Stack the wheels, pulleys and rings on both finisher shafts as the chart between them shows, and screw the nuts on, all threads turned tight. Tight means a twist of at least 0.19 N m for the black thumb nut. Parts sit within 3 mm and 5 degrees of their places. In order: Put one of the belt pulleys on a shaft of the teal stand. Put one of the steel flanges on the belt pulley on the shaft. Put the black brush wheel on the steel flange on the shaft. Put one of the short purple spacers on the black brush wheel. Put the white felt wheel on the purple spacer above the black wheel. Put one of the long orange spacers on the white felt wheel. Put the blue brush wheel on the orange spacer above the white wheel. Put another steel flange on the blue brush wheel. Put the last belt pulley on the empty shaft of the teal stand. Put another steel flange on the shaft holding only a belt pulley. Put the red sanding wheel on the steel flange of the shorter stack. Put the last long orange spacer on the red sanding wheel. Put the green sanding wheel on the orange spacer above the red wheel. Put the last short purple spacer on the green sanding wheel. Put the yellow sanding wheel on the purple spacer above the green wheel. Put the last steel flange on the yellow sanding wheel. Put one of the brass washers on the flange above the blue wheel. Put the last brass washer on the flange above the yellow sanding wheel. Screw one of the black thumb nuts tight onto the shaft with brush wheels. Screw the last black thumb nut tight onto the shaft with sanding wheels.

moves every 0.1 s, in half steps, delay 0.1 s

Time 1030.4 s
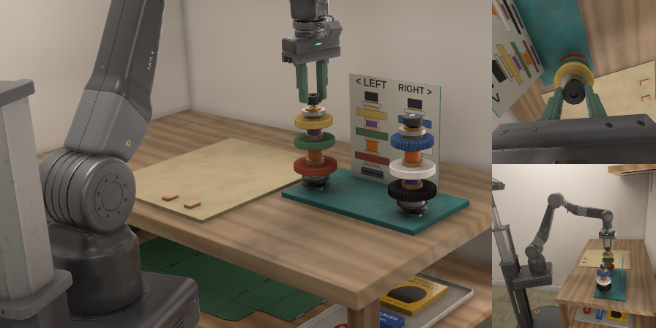C519 R527607656500600500413500451034e464518595

R496500498500600500500
R496500498500610500500
R496500498500612500500
R496500498501614501500
R496500498501614501500
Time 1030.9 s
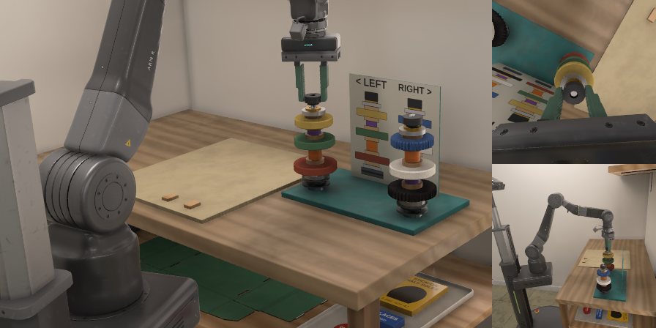C519 R528607656500600500406500535034e464518595

R496500498500612500500
R496500498501612501500
R496500498501612501500
R496500498500614500500
R496500498501614501500
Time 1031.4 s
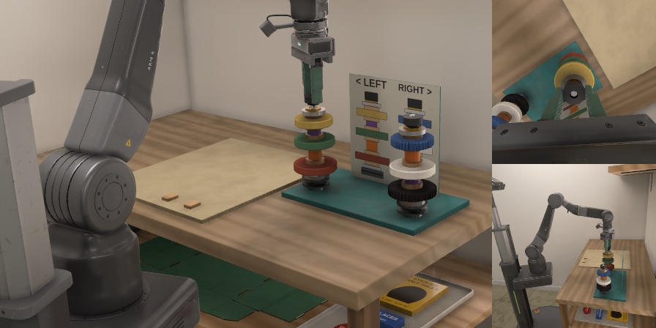C519 R528607656500600500481500598034e465518595

R496500498501612501500
R496500498500612500500
R496500498500612500500
R496500498500612500500
R497500500500612500500
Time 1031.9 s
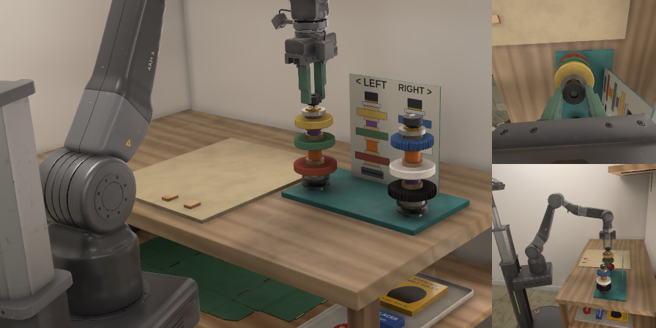C519 R528607656500600499574500567034e465518595

R497500500500612500500
R497500500501608499510
R497500500501590499500
R497500500500566500500
R497500500500536500500
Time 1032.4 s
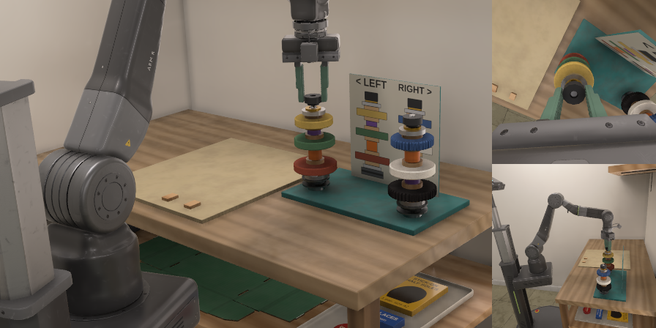C519 R527608656500600500597500477044e465518595

hold
hold
hold
hold
R499498499500476500500
